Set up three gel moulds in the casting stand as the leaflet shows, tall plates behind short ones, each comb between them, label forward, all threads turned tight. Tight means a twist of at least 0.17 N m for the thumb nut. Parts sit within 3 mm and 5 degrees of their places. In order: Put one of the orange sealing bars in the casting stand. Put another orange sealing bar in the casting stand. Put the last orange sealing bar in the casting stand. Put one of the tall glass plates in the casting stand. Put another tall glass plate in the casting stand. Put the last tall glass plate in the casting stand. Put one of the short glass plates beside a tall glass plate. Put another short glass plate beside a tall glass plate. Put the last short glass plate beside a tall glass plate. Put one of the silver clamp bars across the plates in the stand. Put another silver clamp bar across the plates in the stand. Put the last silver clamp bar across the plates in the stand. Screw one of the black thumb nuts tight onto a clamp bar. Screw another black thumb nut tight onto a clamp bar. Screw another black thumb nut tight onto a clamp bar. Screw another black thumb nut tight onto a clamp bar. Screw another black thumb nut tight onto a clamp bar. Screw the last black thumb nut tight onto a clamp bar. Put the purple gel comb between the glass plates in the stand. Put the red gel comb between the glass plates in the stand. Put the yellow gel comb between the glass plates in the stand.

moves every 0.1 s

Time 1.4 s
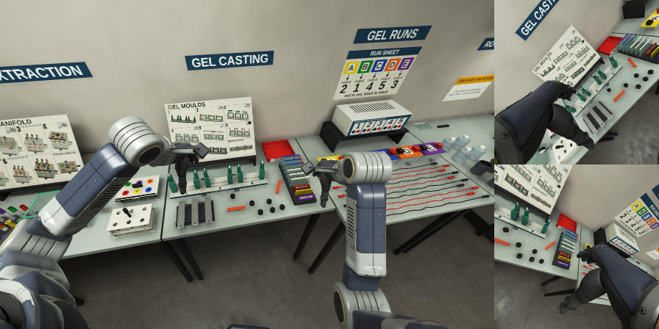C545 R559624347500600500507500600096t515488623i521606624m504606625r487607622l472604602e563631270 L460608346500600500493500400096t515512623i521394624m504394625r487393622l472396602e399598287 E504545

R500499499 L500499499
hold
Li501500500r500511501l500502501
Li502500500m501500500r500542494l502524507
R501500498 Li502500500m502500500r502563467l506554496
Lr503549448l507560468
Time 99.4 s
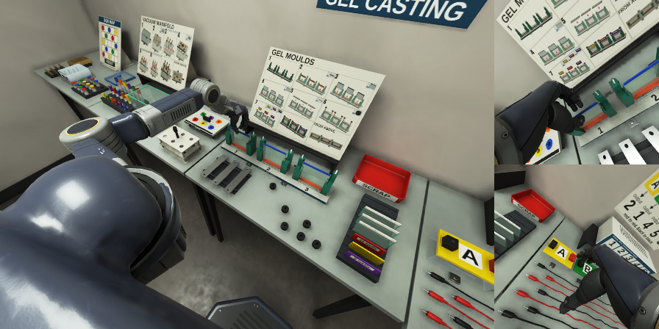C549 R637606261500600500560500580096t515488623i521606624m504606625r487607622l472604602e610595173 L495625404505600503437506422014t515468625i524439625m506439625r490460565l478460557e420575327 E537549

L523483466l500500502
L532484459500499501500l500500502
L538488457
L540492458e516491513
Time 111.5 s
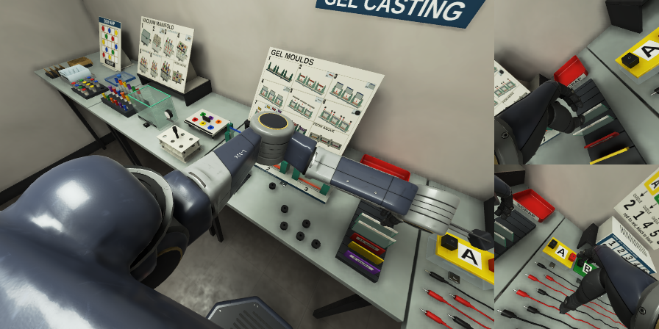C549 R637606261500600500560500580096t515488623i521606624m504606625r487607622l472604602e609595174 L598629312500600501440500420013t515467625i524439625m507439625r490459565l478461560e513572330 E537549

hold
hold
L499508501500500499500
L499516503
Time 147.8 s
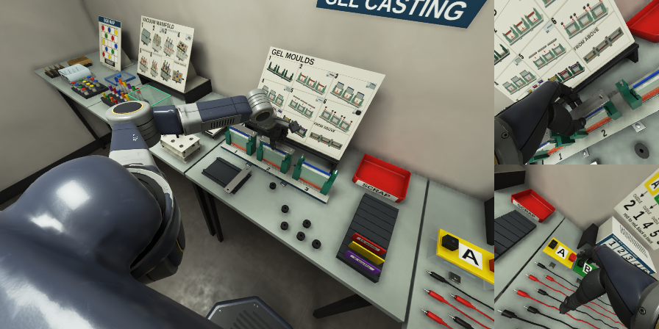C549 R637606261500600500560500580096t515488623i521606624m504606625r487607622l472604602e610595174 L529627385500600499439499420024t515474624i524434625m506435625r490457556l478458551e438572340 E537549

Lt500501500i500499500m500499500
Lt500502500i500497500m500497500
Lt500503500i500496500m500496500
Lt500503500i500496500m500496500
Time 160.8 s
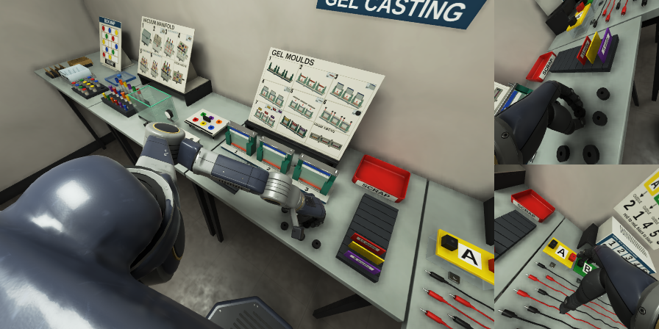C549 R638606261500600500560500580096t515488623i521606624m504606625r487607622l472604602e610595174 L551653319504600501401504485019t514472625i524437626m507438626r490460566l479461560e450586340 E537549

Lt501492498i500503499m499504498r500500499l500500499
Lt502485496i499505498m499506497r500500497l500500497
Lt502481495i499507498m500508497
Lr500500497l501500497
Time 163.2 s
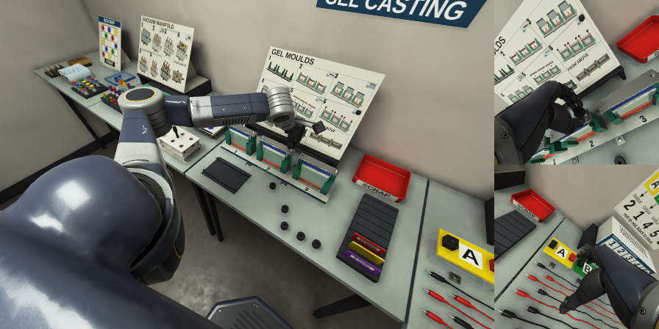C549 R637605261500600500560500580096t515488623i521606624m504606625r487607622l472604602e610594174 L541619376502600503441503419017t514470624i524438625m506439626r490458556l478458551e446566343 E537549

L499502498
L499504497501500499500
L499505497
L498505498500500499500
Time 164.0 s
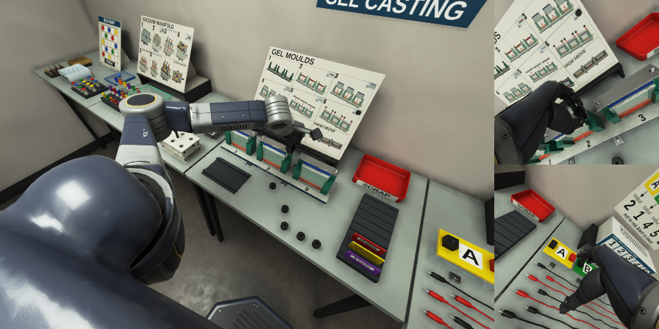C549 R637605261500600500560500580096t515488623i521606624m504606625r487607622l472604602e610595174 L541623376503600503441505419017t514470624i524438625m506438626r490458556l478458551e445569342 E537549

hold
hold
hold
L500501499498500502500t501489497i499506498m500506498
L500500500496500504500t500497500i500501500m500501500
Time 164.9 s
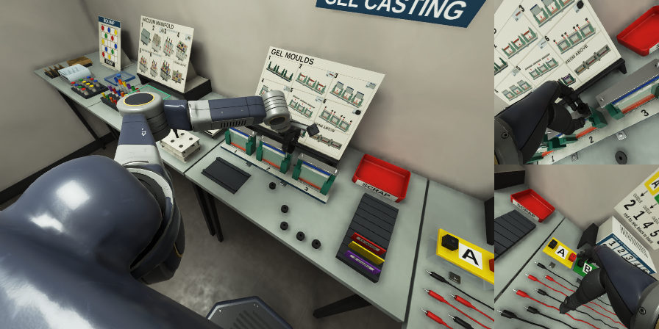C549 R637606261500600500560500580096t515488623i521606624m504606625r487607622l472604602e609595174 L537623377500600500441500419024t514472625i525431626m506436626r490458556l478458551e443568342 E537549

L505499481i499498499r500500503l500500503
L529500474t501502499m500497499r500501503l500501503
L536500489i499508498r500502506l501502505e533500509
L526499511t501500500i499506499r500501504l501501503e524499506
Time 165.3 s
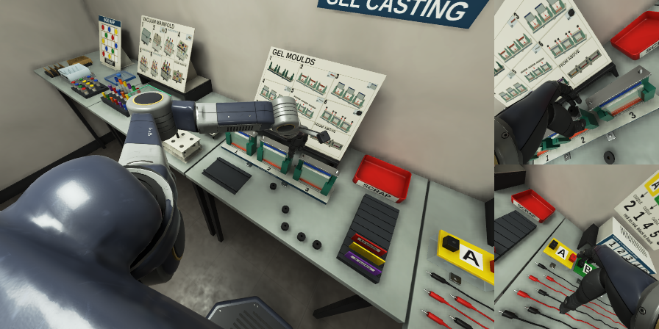C549 R637606260500600500560500580096t515488623i521606624m504606625r487607622l472604602e610595173 L545624371500600500442500419032t514476624i524429625m506428626r490459560l478460555e450568344 E537549

L496498526i500502500m501503499r500500504l500500503e500500500
L471499525r500499503l500500502e479501495
L464500507r500500502e470499492
L471500488t492493499r500500502l501500501
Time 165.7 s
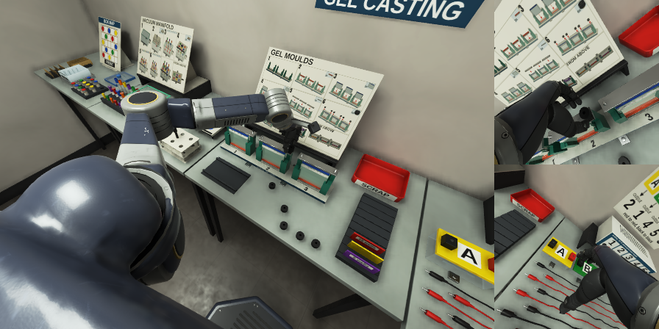C549 R637606261500600500560500580096t515488623i521606624m504606625r487607622l472604602e609595174 L539623380500600500442500419035t520481625i524431625m507431625r490459564l478460558e444568343 E537549

L503500472l501500501
L530500472t500499499r500501501
L538500487l500501501e535498510
L526500509t500501500i500506499
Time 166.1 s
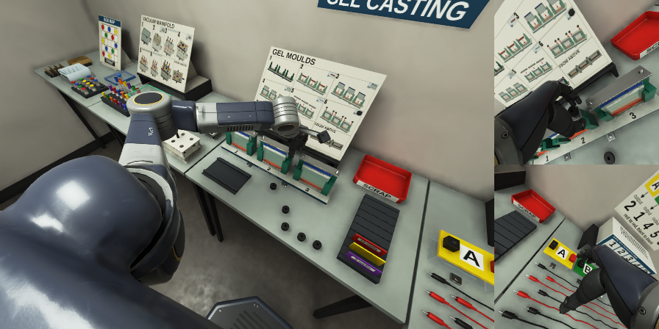C549 R637605260500600499560500580096t515488623i521606624m504606625r487607622l472604602e610594173 L545623371500600500442500419031t515475624i524430625m507429625r490460566l479461559e450567344 E537549

L496498526i500501500
L471499526
L463500508e472501492
L471500489t492494499e474498492
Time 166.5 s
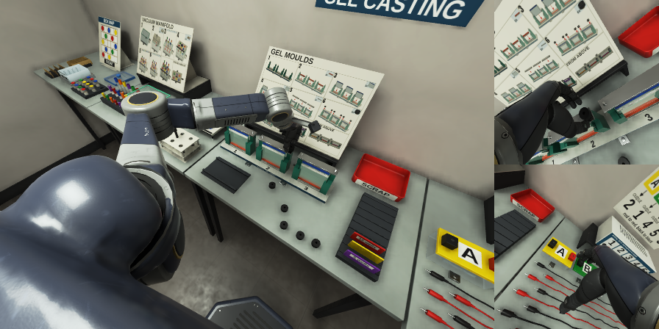C549 R637605261500600500560500580096t515488623i521606624m504606625r487607622l472604602e610594174 L538623380500600500442500419033t517479625i524431625m507431625r490460566l478461560e444568343 E537549

L503501472t497496499e500500500
L530500471t499499500e526500508
L538500487e533501509
L525500509i500506499e526501506
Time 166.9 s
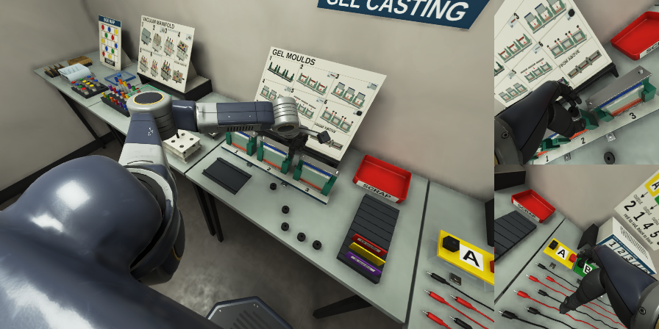C549 R638606260500600499560500580096t515488623i521606624m504606625r487607622l472604602e610595173 L544624371500600500442500419033t515476624i524429626m506426626r490460566l478461560e451568343 E537549

L495499526i500501500m500502500
L471499526
L464499508e470499492
L471500488t492493499e476496493
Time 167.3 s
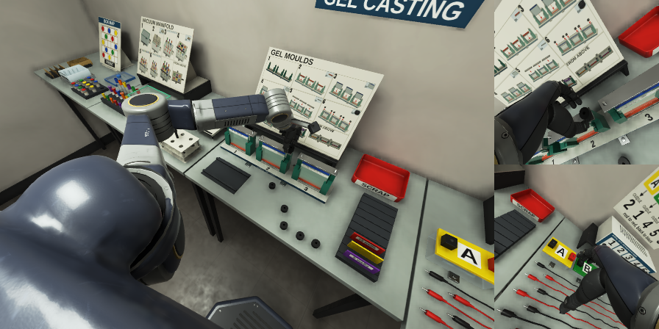C549 R637606261500600500560500580096t515488623i521606624m504606625r487607622l472604602e609595174 L538623380500600500442500419033t517478625i524431625m507431625r490460566l478461560e444568343 E537549

L503501472
L530499472t500499500
L538500487
L525500509i500506499e526499506
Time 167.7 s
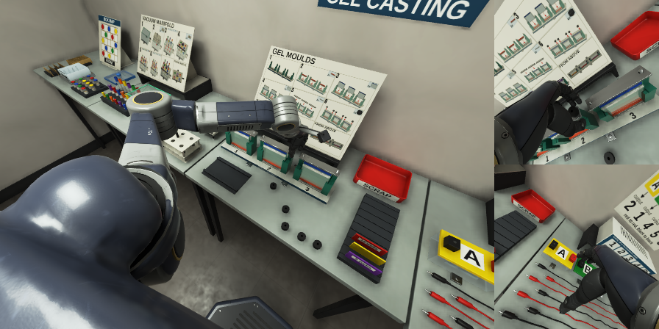C549 R637605261500600500560500580096t515488623i521606624m504606625r487607622l472604602e610594173 L545623371500600500442500419031t515475624i524430626m506429626r490460566l478461560e450568344 E537549

L495498526i500501500e500498500
L471499526e480501495
L464500508e471502492
L468501491e471500491
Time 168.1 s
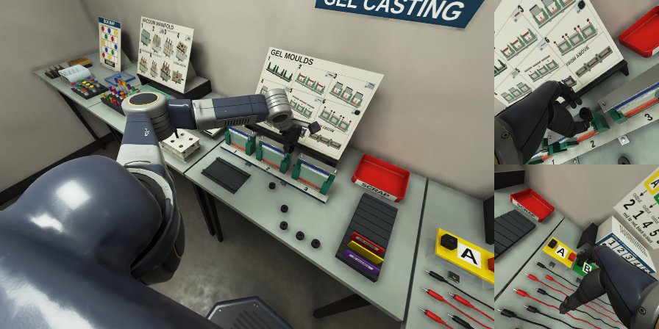C549 R637606261500600500560500580096t515488623i521606624m504606625r487607622l472604602e609595174 L538623380500600500442500419033t517478625i524431626m507431625r490460566l478461560e444568343 E537549

L484501486t497497500
Lt499499500
L501499497
hold
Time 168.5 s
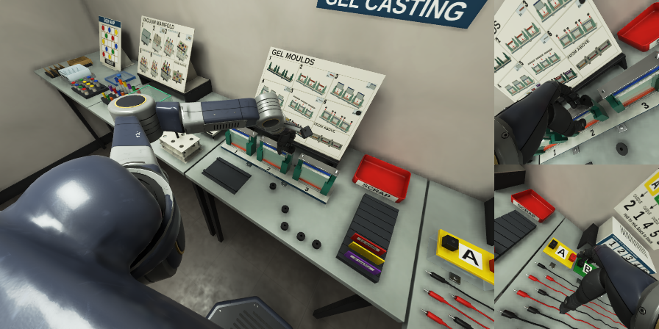C549 R637606261500600500560500580096t515488623i521606624m504606625r487607622l472604602e610595174 L534624376500600500442500419030t515475625i524430626m507431625r490460566l478461560e440568341 E537549

L503499496
L518499484
L535499476
L539500487i501505499e536499510
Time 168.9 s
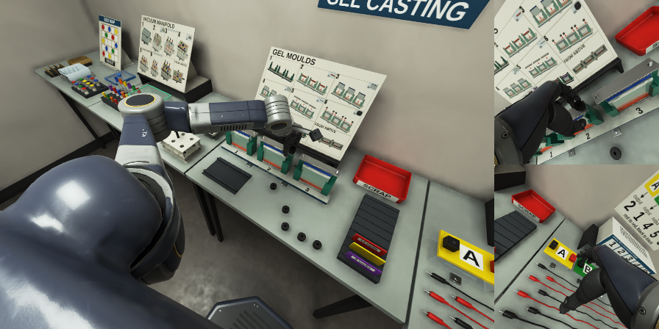C549 R638605260500600499560500580096t515488623i521606624m504606625r487607622l472604602e610595173 L541624372500600500442500418034t515475625i523426626m506426626r490460566l478461560e448569342 E537549

L525500509i501506499
L495498526i500501500
L471499526
L464500508e471500492
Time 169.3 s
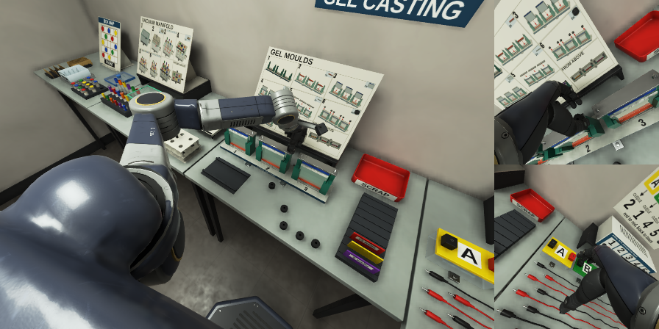C549 R637606261500600500560500580096t515488623i521606624m504606625r487607622l472604602e609595174 L544623378500600499441500419032t522478625i524431626m507431625r490460566l478461560e447569344 E537549

L471501489e474499492
L503501472
L529500472
L537500487e532500509
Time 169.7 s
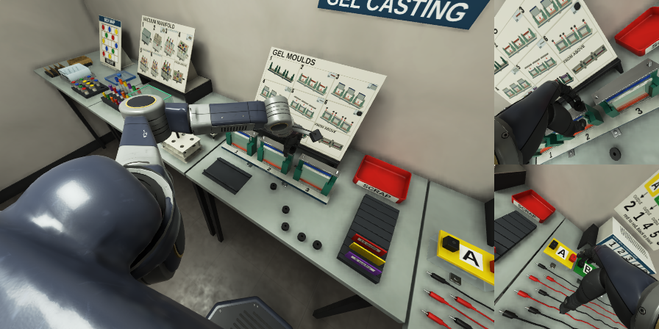C549 R638606260500600499560500580096t515488623i521606624m504606625r487607622l472604602e610595173 L541624372500600501442501418035t515476625i523426626m506426626r490460566l478461560e448570342 E537549

L525499509i500506499e524498506
L495498526i500501500e502497501
L471499526
L464500508
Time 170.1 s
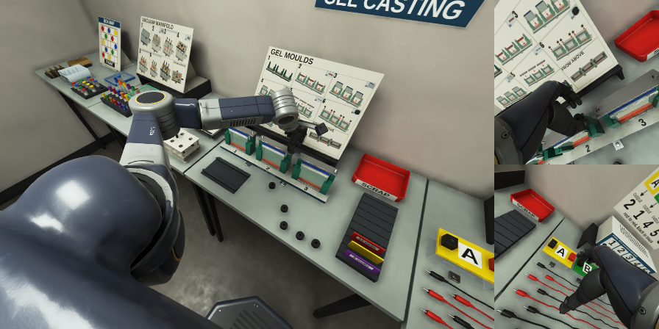C549 R637606261500600500560500580096t515488623i521606624m504606625r487607622l472604602e609594174 L542623379500600499441500419035t523481625i523431626m507431625r490460566l478461560e448568344 E537549

L471500489t492494499
L503501472t497497499e501500500
L529500472t500499500e526498508
L537500487i501506499e532500509
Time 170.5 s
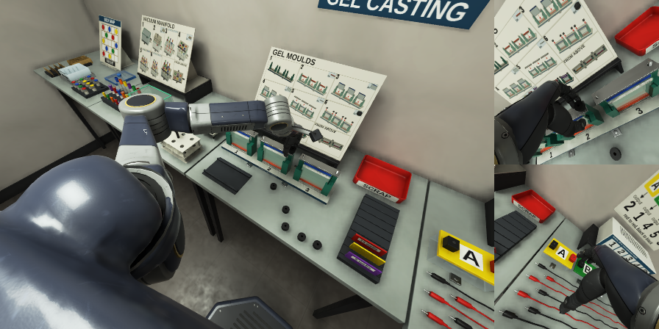C549 R638605260500600499560500580096t515488623i521606624m504606625r487607622l472604602e611595173 L541624372500600501442501418034t514475624i523426626m506427626r490460566l478461560e448569342 E537549

L526499509i500506498e525501506
L496498526i500501499e500500500
L471499525e479500495
L463500507
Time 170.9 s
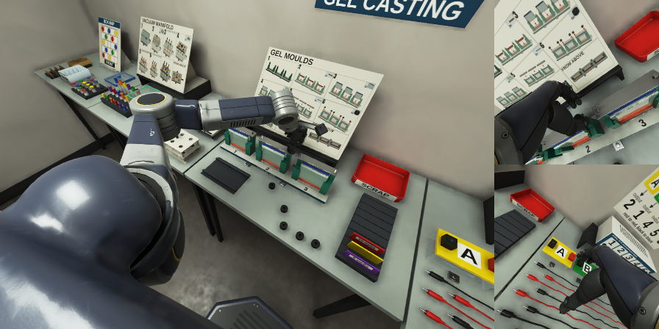C549 R637606261500600500560500580096t515488623i521606624m504606625r487607622l472604602e609595174 L542624379501600499441500419031t527477625i523431625m507431625r490460566l478461560e448569344 E537549

L468501489t491500500
L501501474t492498499
L529500472t497499500e526500508
L537500488t498499500i501507500e534496510
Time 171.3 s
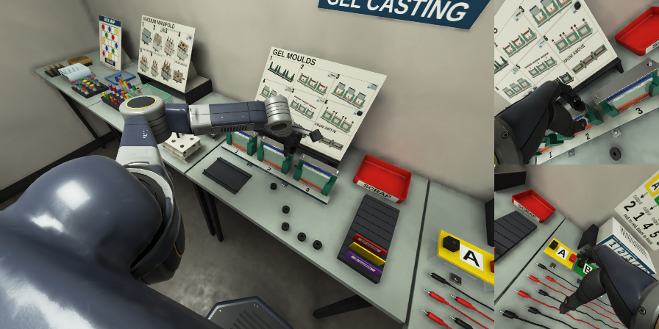C549 R638606260500600499560500580096t515488623i521606624m504606625r487607622l472604602e611595173 L541624372500600501443501418035t514476625i524426626m506427626r490460566l478461560e448570342 E537549

L527499509i500507500
L496498525t501500500i500501500
L471499525
L463501508e471499492
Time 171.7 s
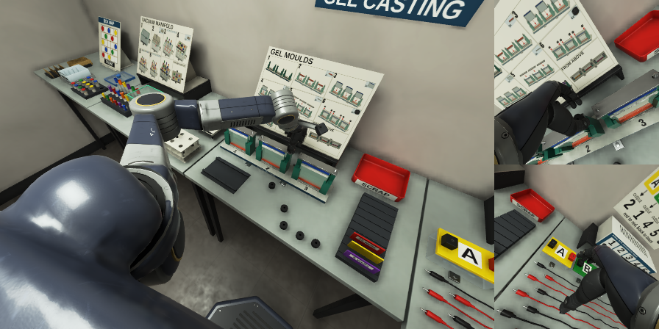C549 R637605261500600500560500580096t515488623i521606624m504606625r487607622l472604602e609594174 L542623379500600499441500419033t526479625i524431625m507431625r490460566l478461560e447569344 E537549

L469501489t492497499
L502500473t495497499
L529500471
L532500482t498500500i501506499
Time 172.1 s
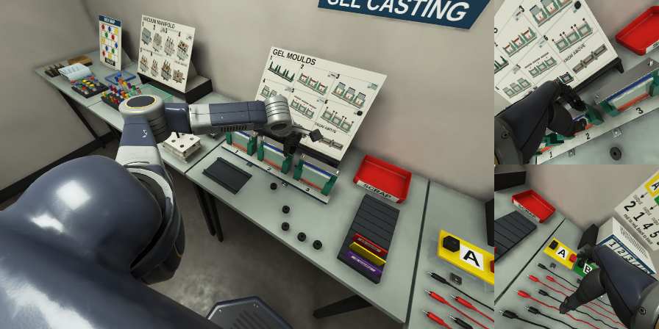C549 R638605260500600499560500580096t515488623i521606624m504606625r487607622l472604602e611595173 L541624372500600501443501418035t515476624i524425626m506427626r490460566l478461560e447570342 E537549

L518499498i500508499
L498499510i500502500m500504499e500498500
L487500512i500499500m500501500e491498498
L488501509e492500498
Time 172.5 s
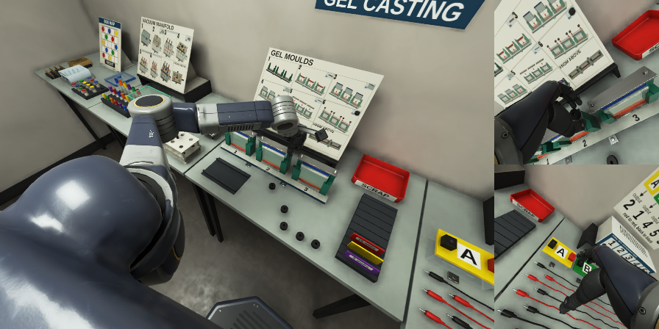C549 R637606261500600500560500580096t515488623i521606624m504606625r487607622l472604602e609595174 L542625375500600500441500419030t515476624i524432625m506431625r490460566l478461560e448570344 E537549

Li500499500e499499500
hold
hold
L499498499
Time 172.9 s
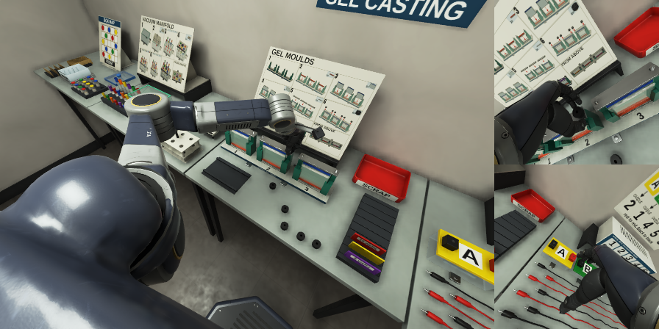C549 R637606261500600500560500580096t515488623i521606624m504606625r487607622l472604602e610595174 L542624376500600500441500419030t515476624i524431625m506431625r490460566l478461560e447569343 E537549

hold
L499499500500497500500
L501498500500491500500
L501498499500491500500t500495500i500504500m500505500
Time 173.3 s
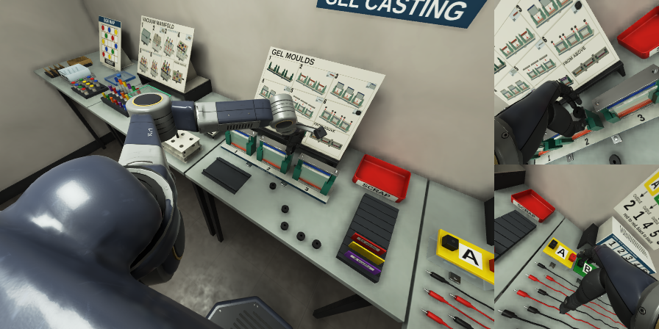C549 R637606261500600500560500580096t515488623i521606624m504606625r487607622l472604602e610595174 L542624376500600500447500415030t515476624i524431625m506431625r490460566l478461560e449569344 E537549

hold
L499500499500500500500t500495500i500505500m500506500
L499500499500502500500t501500500i500505500m500506500
L499500500500503500500t500501500i500505500m500501500
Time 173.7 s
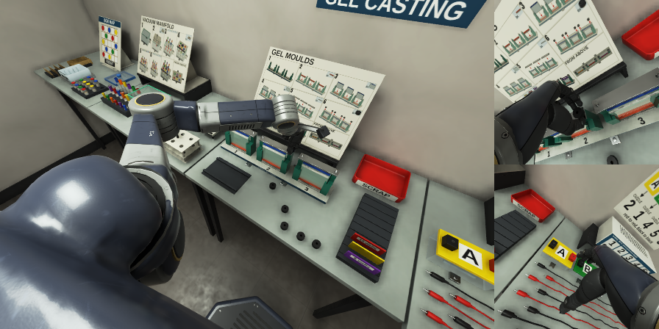C549 R637606261500600500560500580096t515488623i521606624m504606625r487607622l472604602e610595174 L542624376500600500448500414021t515472625i524436625m507436626r490460566l478461560e449569344 E537549

L499500500500503500500i500505500
L499500499500504500500i500505500
L499499499500507500500t500493498i499502499m500504498
L499499499500509500500t502482495i498507497m499510496r500499498l501499498
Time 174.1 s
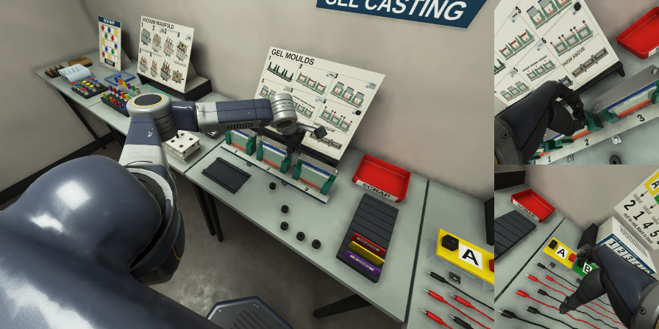C549 R637606261500600500560500580096t515488623i521606624m504606625r487607622l472604602e610595174 L542624376500600500442500418020t515473624i524440626m507437625r490460566l478461560e448569343 E537549

L498499499500511499500t503473491i498512495m499514494r500500497
L499499499500511499500t502478493i498511496m499512495r500500497l501500497
L499499499500509500500t500479493r500500497l501500498
L499499500500507500500r500500497l501500498
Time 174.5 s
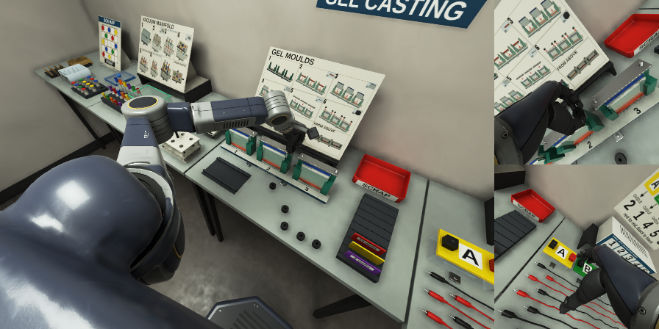C549 R637606261500600500560500580096t515488623i521606624m504606625r487607622l472604602e610595174 L542624376500600500430500428016t517470624i523441625m506438625r490460562l479461557e446570342 E537549

L499499500500506500500r500500497l500500498e499497500
L499499499500505500500t499477492i499511496r500500497l500500498
Lt498474490i498513495m500513494l500500498
Lt498471489i498514495m500514494r500499497l500499498
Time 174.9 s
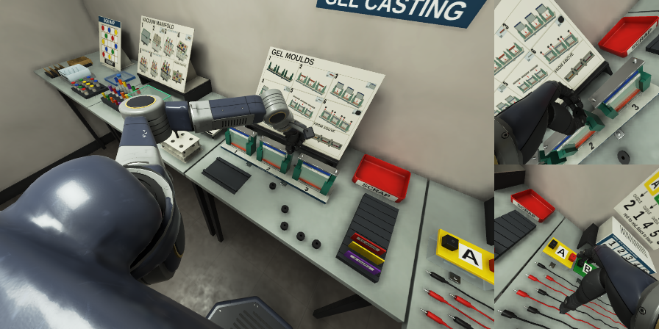C549 R637606261500600500560500580096t515488623i521606624m504606625r487607622l472604602e610595174 L542624376500600500426500433015t518470624i524441625m505439625r490460559l479460554e445570342 E537549

Lt498470488i497514494m500515493l500499498
Ll500499498
L499499500500501500500r500499499
L499499500500504500500
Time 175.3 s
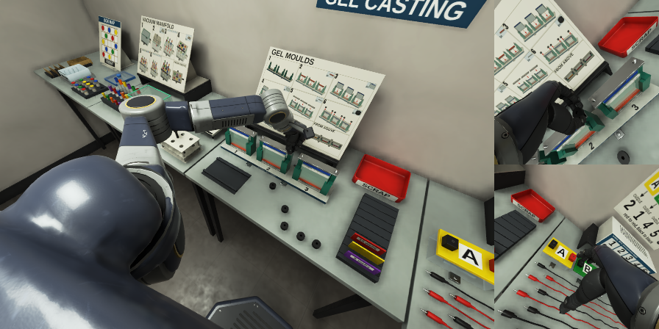C549 R637606261500600500560500580096t515488623i521606624m504606625r487607622l472604602e610595174 L542624376500600500425500433015t517470624i523441625m506439625r490459557l478459551e445570342 E537549

L499499500500505500500
L499499500500505500500t497470487r499499499l500499499
L499499500500506500500
L499499500500506499500
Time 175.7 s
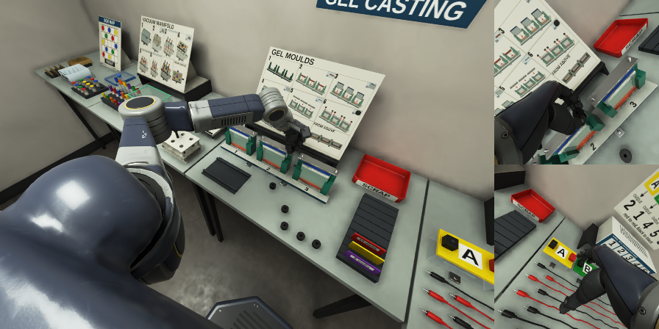C549 R637606261500600500560500580096t515488623i521606624m504606625r487607622l472604602e610595174 L542624376500600500420499439015t518470624i523441625m506439625r490458556l478458551e444570342 E537549

L499499500500506499500t495471487r500499500
L499499500500506500500
L499499500501505500500
L499499500500505500500
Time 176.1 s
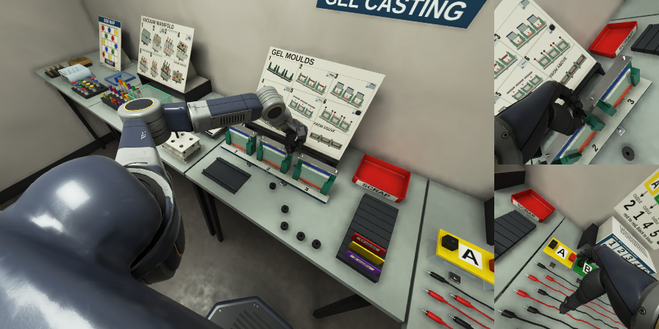C549 R637606261500600500560500580096t515488623i521606624m504606625r487607622l472604602e610595174 L542624376500600500416500446015t518470624i523441625m506439625r490457556l478458550e444571342 E537549

L499499500500506500500
L499499500500506500500t494471488i499514495
L499499500500506500500
L499499500500506500500e500500500
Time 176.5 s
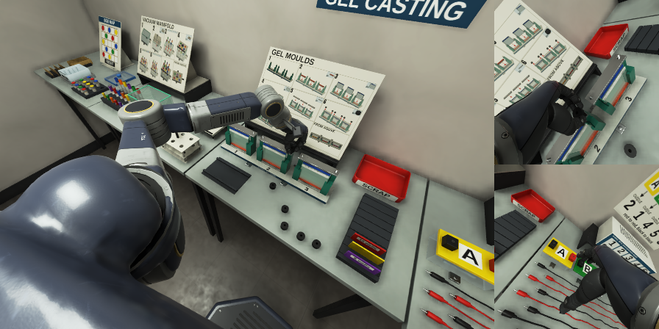C549 R637606261500600500560500580096t515488623i521606624m504606625r487607622l472604602e610595174 L542624376500600500412500453014t518470624i524442625m506439625r490457556l478458550e444572342 E537549

L499499500500506500500t493470487i497512495
L499499500500506500500
L499499500500506500500
L499499500500506500500
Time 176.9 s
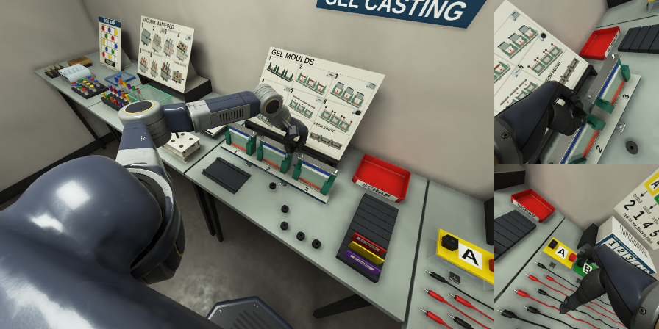C549 R637606261500600500560500580096t515488623i521606624m504606625r487607622l472604602e610595174 L542624376500600500408500460015t517470624i523441625m506439625r490457556l478458550e444573342 E537549

L499499500500504500500t492471487
hold
hold
L499499500500501500500t495485495i499506498m500508497
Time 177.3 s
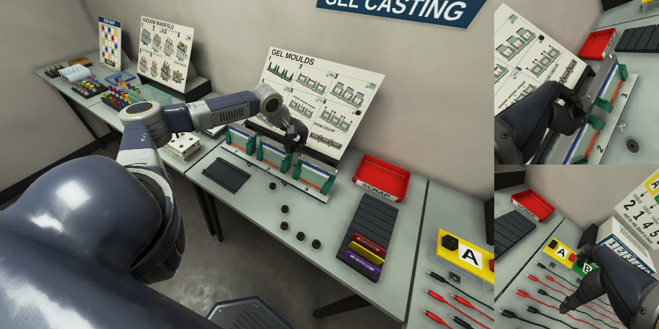C549 R637606261500600500560500580096t515488623i521606624m504606625r487607622l472604602e610595174 L542624375500600500407500463015t517470624i523441625m506439625r490457556l478458550e444573342 E537549

Lt501500500i500500501m500501500
Lt500501500i500499500m500499500
L499499500t499502500i500498500m500497500
Lt498503499i500497499m500496499
